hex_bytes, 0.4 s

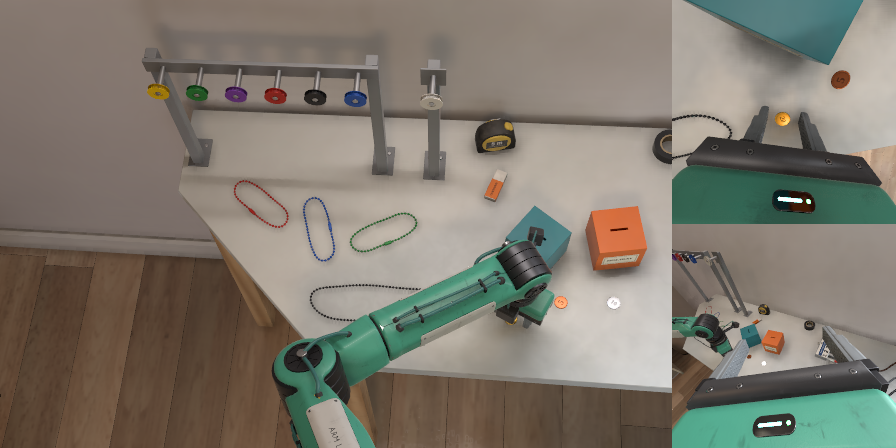R 513 1310 517, -41 40 82, 88 -6 47, 110. L 157 1659 576, 0 100 0, 85 0 -52, 45. Camera 1672, -8 91 41, 100 9 0

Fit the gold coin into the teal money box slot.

8008008008008008000008047F77FD7F0805802FFF
